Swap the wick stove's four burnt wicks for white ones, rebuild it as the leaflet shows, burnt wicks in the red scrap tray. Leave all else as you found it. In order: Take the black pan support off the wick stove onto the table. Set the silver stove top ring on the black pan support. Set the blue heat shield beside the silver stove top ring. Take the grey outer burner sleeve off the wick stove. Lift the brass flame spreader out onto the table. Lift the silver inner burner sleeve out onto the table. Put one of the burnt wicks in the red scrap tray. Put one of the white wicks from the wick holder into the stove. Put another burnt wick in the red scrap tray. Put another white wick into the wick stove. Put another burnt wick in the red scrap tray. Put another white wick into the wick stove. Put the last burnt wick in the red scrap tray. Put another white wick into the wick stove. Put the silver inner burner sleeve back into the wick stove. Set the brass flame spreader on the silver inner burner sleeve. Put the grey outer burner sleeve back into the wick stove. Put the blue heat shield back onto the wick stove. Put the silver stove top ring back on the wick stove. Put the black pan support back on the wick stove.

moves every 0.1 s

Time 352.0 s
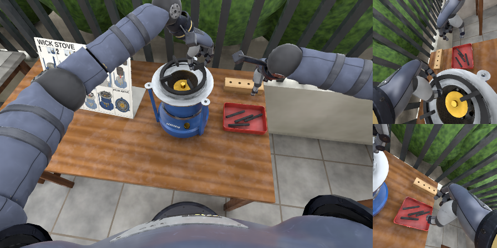C560 R564619359500600500527500596032t515514624i515579626m506543574r490540566l479539559e625561291 L516609373496600498410495457023t514480624i515429625m507455563r490457556l478458551e439572312 E495560

hold
hold
hold
hold
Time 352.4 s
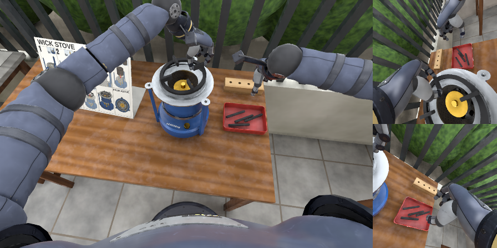C560 R564619359500600500527500596032t515514624i515579626m506543574r490540566l479539559e625561291 L516609373496600498410495457023t514480624i515429625m507455563r490457556l478458551e439572312 E495560

L500498499499500501500
hold
hold
hold
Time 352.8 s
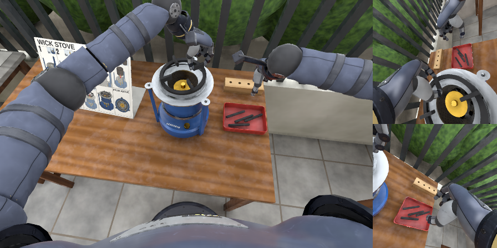C560 R564619359500600500527500596032t515514624i515579626m506543574r490540566l479539559e625561291 L516609373495600497410495457023t514480624i515429625m507455563r490457556l478458551e439572312 E495560

L500502498497500503500
L501505498495501505500
L501504498496501504500
L501501499
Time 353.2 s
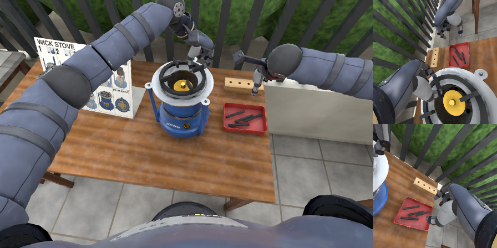C560 R564619359500600500527500596032t515514624i515579626m506543574r490540566l479539559e625561291 L516611373491599492410489458023t513480624i515429625m507455563r490457556l478458551e442571313 E495560

L499503499t504468489i505529490
L499505499
L499507499
L500506500
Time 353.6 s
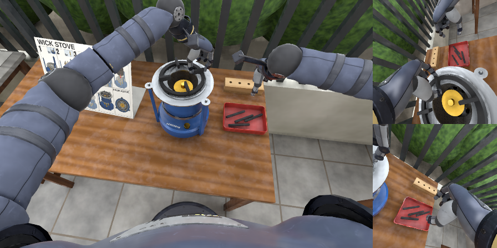C560 R564619359500600500527500596032t515514624i515579626m506543574r490540566l479539559e625561291 L516614373491599492410489458022t513479624i519429625m507455563r490457556l478458551e442572312 E495560

L501504500
Lt506468490
hold
hold
L500492500t507468490
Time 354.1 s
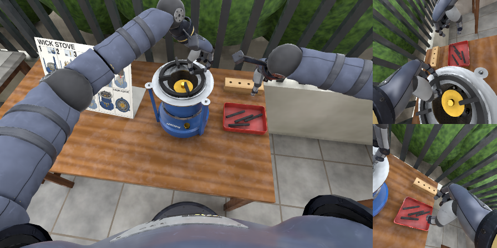C560 R564619359500600500527500596032t515514624i515579626m506543574r490540566l479539559e625561292 L516614373491599492410489458023t513480624i520429625m507455563r490457556l478458551e442573313 E495560

L500485500
L501483501
L500487501
hold
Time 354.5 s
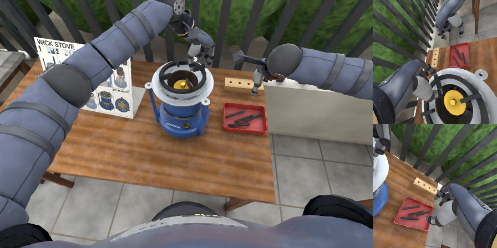C560 R564619359500600500527500596032t515514624i515579626m506543574r490540566l479539559e625561291 L516609373491599492410489458023t515480624i519429625m507455563r490457556l478458551e442570313 E495560

L500497500t506467490
hold
hold
L500498499500499501500
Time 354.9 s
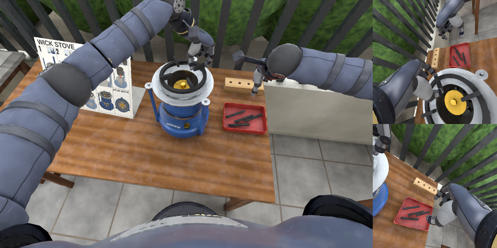C560 R564619359500600500527500596032t515514624i515579626m506543574r490540566l479539559e625561291 L516609373491599492410489458023t518480625i519429625m507455563r490457556l478458551e443570313 E495560

hold
hold
hold
L499500500501500501500
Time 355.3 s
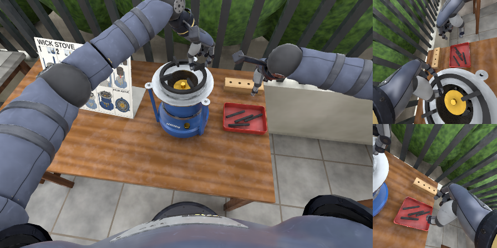C560 R564619359500600500527500596032t515514624i515579626m506543574r490540566l479539559e625561291 L516609373491599492410489458023t518480625i519429625m507455563r490457556l478458551e442570313 E495560

L499502500502500502500
L499502500
L499501500
L500502499
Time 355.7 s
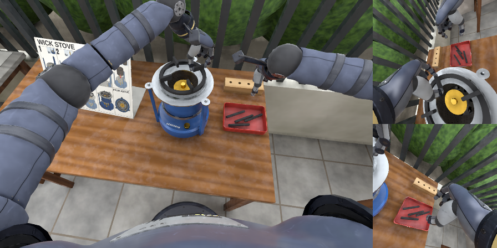C560 R564619359500600500527500596032t515514624i515579626m506543574r490540566l479539559e625561291 L515610374490599495410489457023t518480625i519429625m507455563r490457556l478458551e442571313 E495560

L500505499
L500506499
L500506500t505467489
L500505500
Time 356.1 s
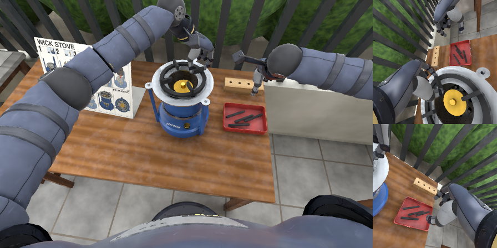C560 R564619359500600500527500596032t515514624i515579626m506543574r490540566l479539559e625561291 L515613374490599494410489457023t518480625i519429625m507455563r490457556l478458551e442572312 E495560

L500504499
L500502499
L500500499
hold
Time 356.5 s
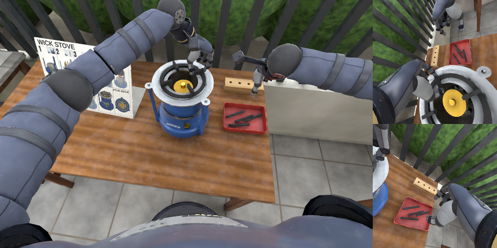C560 R564619359500600500527500596032t515514624i515579626m506543574r490540566l479539559e625561291 L515615374490599495410489457023t519480625i519429625m507455563r490457556l478458551e442573312 E495560

hold
L500500499500500500500t501483496i499516496
L500501499t501500500i500501500
Lt500501500i500498500
Lt501502500i502497500
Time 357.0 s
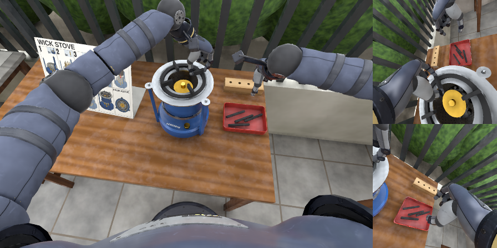C560 R564619359500600500527500596032t515514624i515579626m506543574r490540566l479539559e625561292 L516615374491599495410490457026t519482625i519428625m507455563r490457556l478458551e442573312 E495560

Lt501503500i501497500
Lt500509499i500492500m500501503r500501502l500501501
Lt497508499i497491500m500500506r500502506l501502505
Lt496505500i496494500m500500506r500501504l500501503
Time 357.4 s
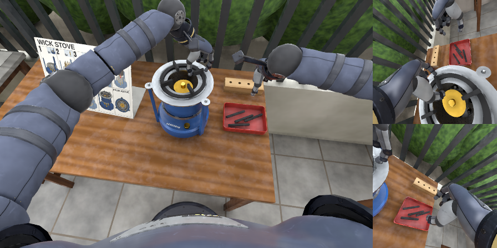C560 R564619359500600500527500596032t515514624i515579626m506543574r490540566l479539559e625561291 L515615374490599495410489457036t519489624i519420625m507456566r490458558l478459552e442573312 E495560

L500498500t497500500m500500506r500503504l501502506
L500490500t498499500m500501505r500501505
L498481500t499501500i499498500m500501504
L490476501500497499500m500500503
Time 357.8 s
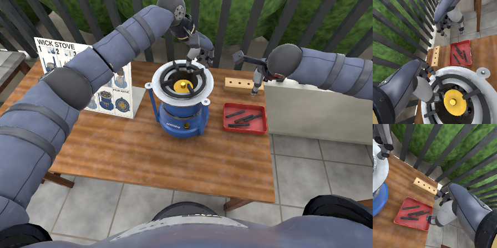C560 R564619359500600500527500596032t515514624i515579626m506543574r490540566l479539559e625561291 L515611374490599495410489458037t515489624i516418625m507457573r490460564l479461558e442571313 E495560

L479476502501493499500r500500502l500500501
L465481505501490499500r500500501l500500501e468493497
L454485506501488499500
L449489507501487499500
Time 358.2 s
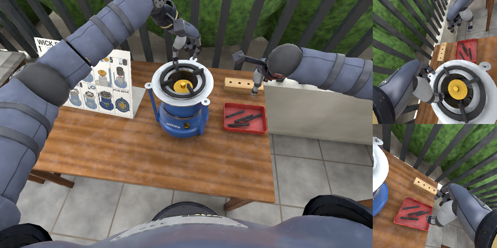C560 R564619359500600500527500596032t515514624i515579626m506543574r490540566l479539559e625561291 L502603376493600495417491445040t515491624i515416625m507456574r490460566l478461559e429569312 E495560

L449491507501487499500
L449493507501487499500
L449494506502487498500
L449495507502487498500
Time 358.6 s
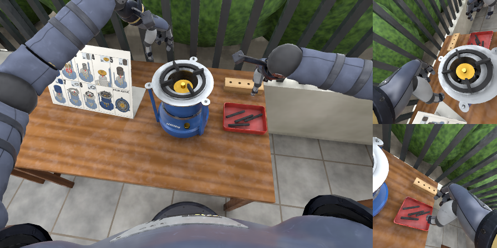C560 R564619359500600500527500596032t515514624i515579626m506543574r490540566l479539559e625561291 L480599379496600496429495430040t515491624i515416625m507456574r490460566l478461559e414570306 E495560

L448496507501487499500
L448497507501487499500e472496485
L449499507501487499500
L450501507502487499500
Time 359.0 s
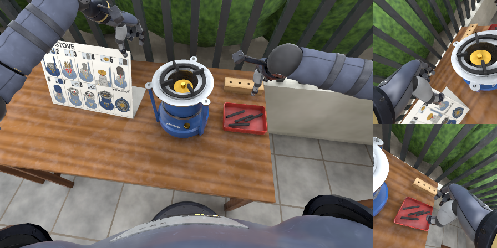C560 R564619359500600500527500596032t515514624i515579626m506543574r490540566l479539559e625561291 L458598382498600498444497417040t515491624i515416625m507456574r490460566l478461559e402569299 E495560

L452504506502488499500
L464508504501490499500
L477510503500493499500
L490508502500497500500
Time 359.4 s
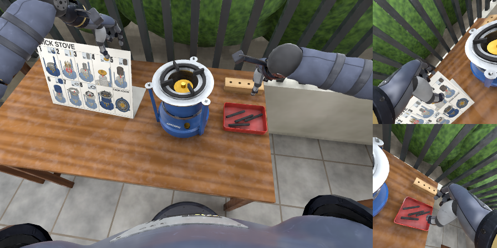C560 R564619359501600500527500596032t515514624i515579626m506543574r490540566l479539559e626561292 L442601384501600499456500410040t515491624i515416625m507456574r490460566l478461559e396570294 E495560

hold
hold
hold
L500500499
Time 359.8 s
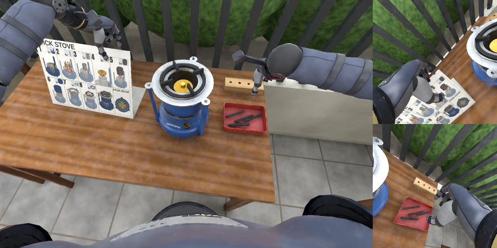C560 R564619359500600500527500596032t515514624i515579626m506543574r490540566l479539559e625561291 L441602384500600499457500410040t515491624i515416625m507456574r490460566l478461559e395571294 E495560

hold
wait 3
L500500501
hold
hold
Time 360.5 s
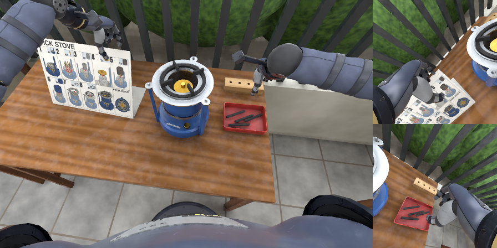C560 R564619359500600500527500596032t515514624i515579626m506543574r490540566l479539559e625561291 L441602385500600499457500410040t515491624i515416625m507456574r490460566l478461559e396571294 E495560

hold
hold
hold
hold
